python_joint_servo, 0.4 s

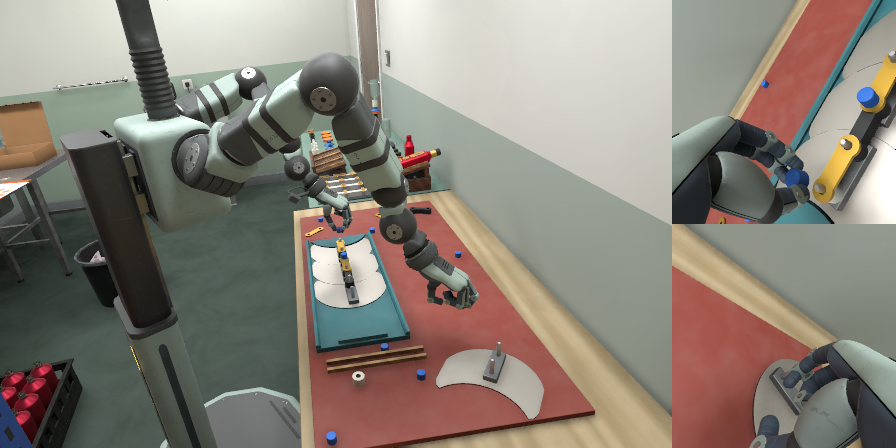R joints 147 48 -25 115 24 26 6, 362 -544 896, 0 0 -100, 50 -87 0, 19, tips 14 17 90, 14 61 92, 5 37 62, -8 34 55. L joints 111 -2 54 109 31 25 -30, 413 -99 903, 0 0 -100, -71 71 0, 9, tips 11 -29 104, 20 -50 105, 5 -50 105, -8 -36 47. Torso joints 768. Base. Camera -192 -1013 1434, 49 76 -43, 80 -58 -10
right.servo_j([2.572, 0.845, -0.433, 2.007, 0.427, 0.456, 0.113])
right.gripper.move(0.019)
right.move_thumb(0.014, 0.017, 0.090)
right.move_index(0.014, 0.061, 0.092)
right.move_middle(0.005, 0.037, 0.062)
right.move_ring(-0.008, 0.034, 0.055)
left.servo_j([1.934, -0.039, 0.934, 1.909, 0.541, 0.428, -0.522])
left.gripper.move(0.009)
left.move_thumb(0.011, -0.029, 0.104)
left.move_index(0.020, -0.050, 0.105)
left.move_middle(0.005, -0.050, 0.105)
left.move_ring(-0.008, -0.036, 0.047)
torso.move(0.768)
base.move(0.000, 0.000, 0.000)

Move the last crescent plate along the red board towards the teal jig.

right.gripper.move(0.039)
right.move_thumb(0.014, 0.003, 0.104)
right.move_index(0.015, 0.078, 0.105)
right.move_middle(0.004, 0.047, 0.090)
left.gripper.move(0.000)
left.move_thumb(0.013, -0.038, 0.101)
left.move_index(0.019, -0.045, 0.103)
left.move_middle(0.006, -0.046, 0.103)
